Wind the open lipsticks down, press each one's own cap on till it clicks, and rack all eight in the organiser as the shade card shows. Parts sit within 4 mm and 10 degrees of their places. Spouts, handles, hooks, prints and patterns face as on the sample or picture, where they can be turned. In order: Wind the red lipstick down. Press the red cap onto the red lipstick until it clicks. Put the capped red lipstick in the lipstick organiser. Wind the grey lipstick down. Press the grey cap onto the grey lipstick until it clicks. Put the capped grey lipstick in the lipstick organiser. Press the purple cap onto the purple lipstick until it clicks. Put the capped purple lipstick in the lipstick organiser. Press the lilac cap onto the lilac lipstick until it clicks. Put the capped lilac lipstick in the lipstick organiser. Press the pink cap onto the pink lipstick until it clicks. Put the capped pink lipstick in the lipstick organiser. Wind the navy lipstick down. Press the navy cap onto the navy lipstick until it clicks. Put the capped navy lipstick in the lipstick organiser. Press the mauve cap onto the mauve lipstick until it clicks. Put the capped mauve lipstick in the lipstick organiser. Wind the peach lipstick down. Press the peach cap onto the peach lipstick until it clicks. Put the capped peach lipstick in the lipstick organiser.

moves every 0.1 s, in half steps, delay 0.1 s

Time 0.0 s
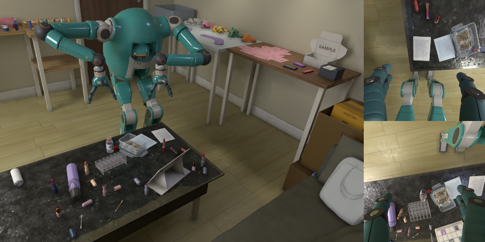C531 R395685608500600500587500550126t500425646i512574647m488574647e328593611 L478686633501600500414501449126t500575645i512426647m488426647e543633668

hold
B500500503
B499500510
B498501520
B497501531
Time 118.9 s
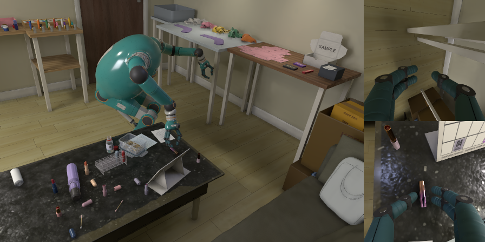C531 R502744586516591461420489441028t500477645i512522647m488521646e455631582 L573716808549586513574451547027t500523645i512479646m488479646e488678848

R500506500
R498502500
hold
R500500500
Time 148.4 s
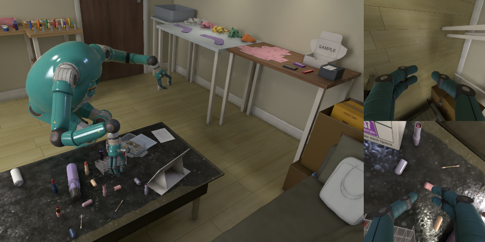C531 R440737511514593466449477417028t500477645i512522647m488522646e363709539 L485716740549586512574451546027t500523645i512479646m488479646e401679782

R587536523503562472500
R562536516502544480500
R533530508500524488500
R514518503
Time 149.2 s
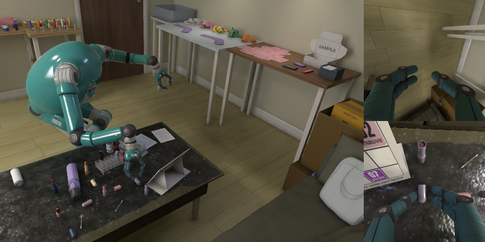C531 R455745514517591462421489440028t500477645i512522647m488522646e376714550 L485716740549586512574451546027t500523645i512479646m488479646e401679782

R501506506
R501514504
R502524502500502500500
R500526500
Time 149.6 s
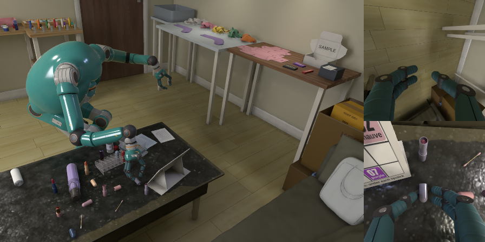C531 R455748515516591461420489441028t500477645i512522647m488522646e376715551 L485716740549586512574451546027t500523645i512479646m488479646e401679782

R500524500
R500520500
R500514500
R500508500
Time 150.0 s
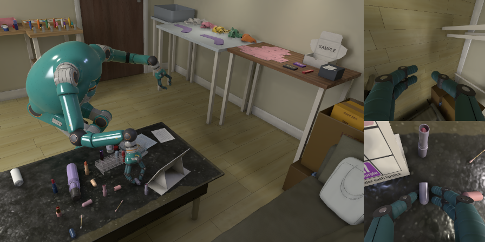C531 R455752515516591461420489441028t500477645i512522647m488522646e375716553 L485716740549586512574451546027t500523645i512479646m488479646e401679782

R500506500
hold
Rm500500501
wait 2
R498504500t500504501i500495500m500496501
R498502500t500504500
R500502500t500505500i500495500m500495500
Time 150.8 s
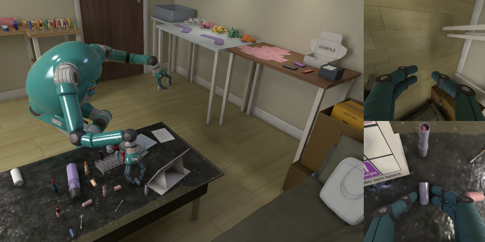C531 R455752515516591461420489441025t500479646i512520647m488521647e375716553 L485716740549586512574451546027t500523645i512479646m488479646e401679782

Rt500506500i500495500m500494500
Ri500495500m500494500
Rt500505500i500495500m500494500
Rt500502499i500499499m500498499
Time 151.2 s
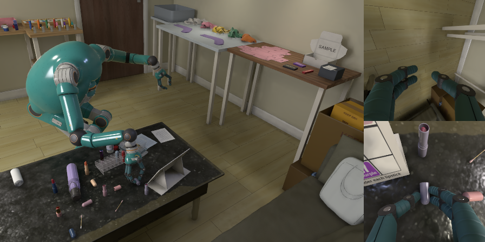C531 R455752515516591461420489441015t500484646i512515647m488518647e375716553 L485716740549586512574451546027t500523645i512479646m488479646e401679782

Rt500505497i500497498m500496498
Rt500509496i500494497m500493497
Rt500510496i500492497m500491497
hold
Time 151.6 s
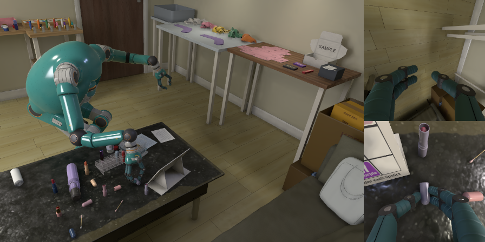C531 R455752515516591461420489441013t500486645i512514646m488517646e375716553 L485716740549586512574451546027t500523645i512479646m488479646e401679782

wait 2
R500500500
R500492500
R500480500500498500500
R503458496499484504500t500506498i500497499m500494498e501482476
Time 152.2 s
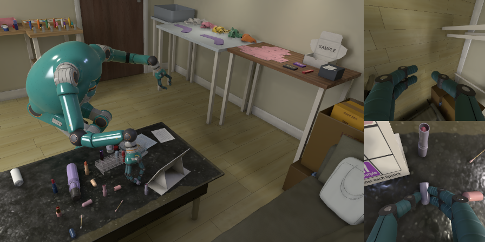C531 R455751515516591461420489441011t500486645i512512646m488517646e375715552 L485716740549586512574451546027t500523645i512479646m488479646e401679782

R505444493498466508500i500499500
R506448489496448511500
R509460485493432515500
R511470486491424515500
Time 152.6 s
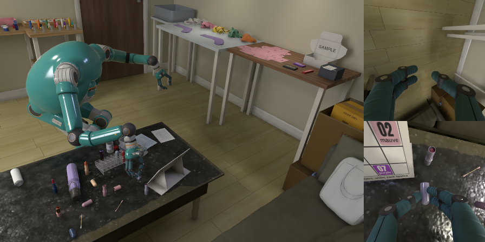C531 R456741514521591465443482420012t500486645i512513646m488517646e375709543 L485716740549586512574451546027t500523645i512479646m488479646e401679782

R511476486489422512500t500507497i500497499m500493498
R509480483488422512500t500508497i500496499m500492498
R509480483488422510500t500509496m500491497e482456456
R509482485486422510500e482454458
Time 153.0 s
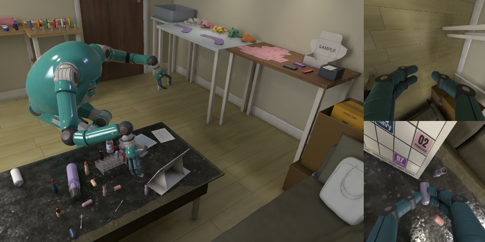C531 R459735510529592472499471404012t500486645i512512646m488517647e371700533 L485716740549586512574451546027t500523645i512479646m488479646e401679782

R509484485482422507500i500496499
R511484486481424504500
R511486484479424504500
R511486484477422502500
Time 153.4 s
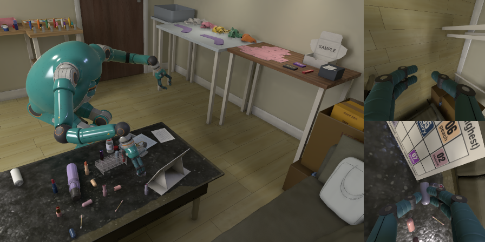C531 R462732508537591480554461425011t500487645i512512646m488517647e367691526 L485716740549586512574451546027t500523645i512479646m488479646e401679782

R509488485478424500500
R509488485476426499500t500507497
R511488486472426497500t500508497m500490497
R509490483470426496500
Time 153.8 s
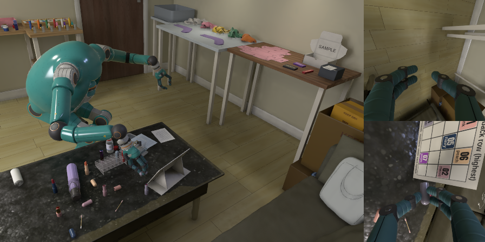C531 R464729504546588488584453474011t500487645i512512646m488517647e364684522 L485716740549586512574451546027t500523645i512479646m488479646e401679782

R509492483471426494500t500507498i500497499m500491497
R511492486469426492500t500508497i500496499
R511494486465428491500t500509496i500496498
R509496485463430489500t500508497i500497499
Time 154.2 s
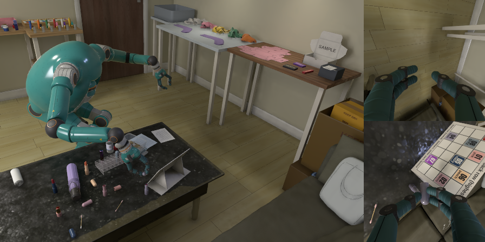C531 R467727501553585496580451534011t500486645i512512646m488516647e363680520 L485716740549586512574451546027t500523645i512479646m488479646e401679782

R509496485463432489500t500509496i500496498
R509496485464434487500t500507497i500497499
R511498486462436487500t500508497i500496499
R511502486460438484500t500506498i500498499m500493497
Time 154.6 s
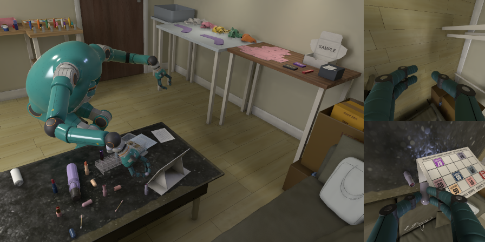C531 R469726498560580503547462580011t500486645i512512646m488516647e363680520 L485716740549586512574451546027t500523645i512479646m488479646e401679782

R511504488460440484500
R509510487462444485500
R508514489464450485500t500507497m500492497
R505518493474464487500t500506498m500493498
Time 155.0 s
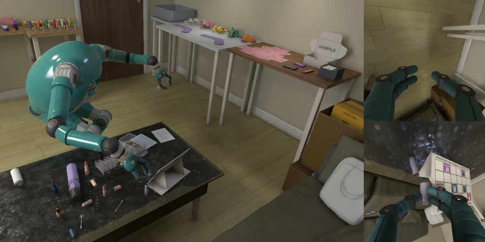C531 R471728495566575508504485599012t500486645i512512646m488516646e365683521 L485716740549586512574451546027t500523645i512479646m488479646e401679782

R503520494485478493500
R500514498493490497500i500498500
hold
hold
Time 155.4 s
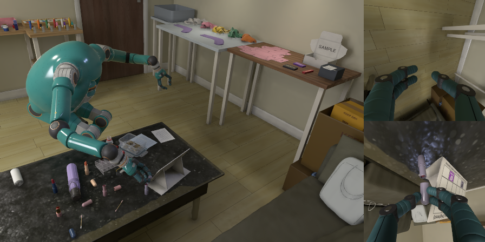C531 R471731495568573511489496599012t500486645i512513646m488517647e366685522 L485716740549586512574451546027t500523645i512479646m488479646e401678782

hold
R498504498495500507500
R496510497491500513500
R498510500494500509500
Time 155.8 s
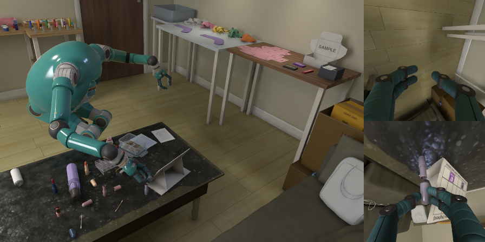C531 R471732494565575509489498599012t500486645i512512646m488517647e367683522 L485716740549586512574451546027t500523645i512479646m488479646e401678782

R498510502
R496508501
R492504500
R492500500500500498500
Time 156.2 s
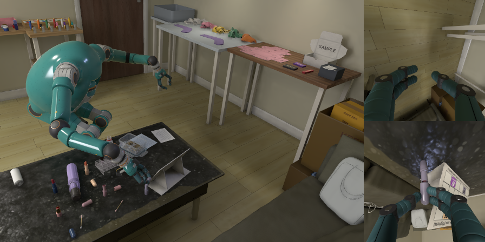C531 R470734494563577508489499599012t500486645i512512646m488517647e366683522 L485716740549586512574451546027t500523645i512479646m488479646e401679782

R494500501501500496500
R494504501500500492500
R494506499500500488500
R496506499501500486500
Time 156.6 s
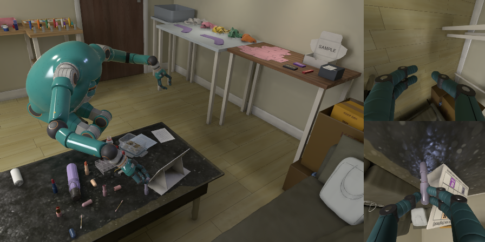C531 R469734494567574508489500599012t500486645i512512646m488517647e363686522 L485716740549586512574451546027t500523645i512479646m488479646e401679782

R498506500500500488500
R498504500499500494500
hold
hold
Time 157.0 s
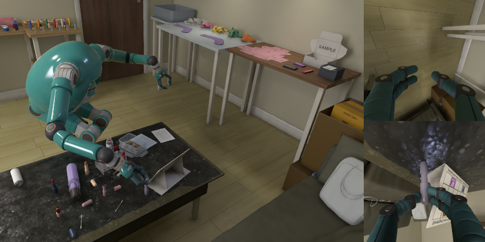C531 R468735494572569508489501599012t500486645i512512646m488517647e361688523 L485716740549586512574451546027t500523645i512479646m488479646e401679782

hold
R498508502501500486500
R496518501501500474500
R492526498501502476500t500507497i500498499
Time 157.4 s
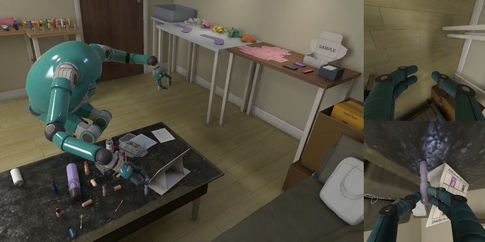C531 R468737495578562508488502599012t500486645i512512646m488517647e358693526 L485716740549586512574451546027t500523645i512479646m488479646e401679782

R494526499500502480500
R496522499501500486500
R498516500
R500506500500500498500
